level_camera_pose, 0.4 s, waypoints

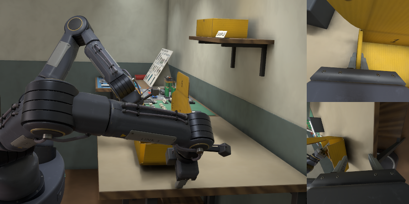R 76 365 932, -11 68 72, 10 73 -67, 66. L 23 382 1293, 56 83 7, 14 0 -99, 9. Base. Camera 404, 1 19 98, 100 -3 0
R519591483489568572510573433066 L506595573556583507514500401009 B500500500

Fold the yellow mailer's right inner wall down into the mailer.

R519589486490568572510573433066 L506597574557582508515500401004
